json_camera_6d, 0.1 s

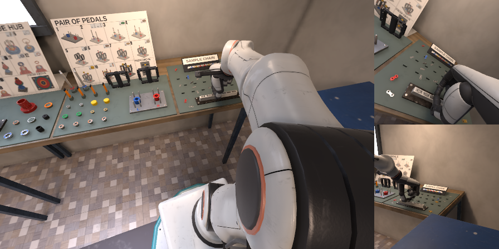R 133 -144 732, 7 59 80, -6 -80 60, 0, tips 24 56 154, 26 75 156, 9 62 95, -14 58 86, -29 55 78. Base. Camera 510, -1 -62 -78
{"arm": {"position": [0.133, -0.144, 0.732], "rotation": [-0.995, 0.094, 0.021, -0.063, -0.800, 0.596], "gripper": 0.000, "thumb": [0.024, 0.056, 0.154], "index": [0.026, 0.075, 0.156], "middle": [0.009, 0.062, 0.095], "ring": [-0.014, 0.058, 0.086], "little": [-0.029, 0.055, 0.078]}, "base": [0.000, 0.000, 0.000]}

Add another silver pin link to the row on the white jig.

{"arm": {"position": [0.134, -0.142, 0.731], "rotation": [-0.989, 0.145, 0.001, -0.116, -0.796, 0.594], "gripper": 0.000, "thumb": [0.025, 0.058, 0.153], "index": [0.027, 0.073, 0.155], "middle": [0.009, 0.062, 0.095], "ring": [-0.014, 0.058, 0.086], "little": [-0.029, 0.055, 0.078]}, "base": [0.000, 0.000, 0.000]}
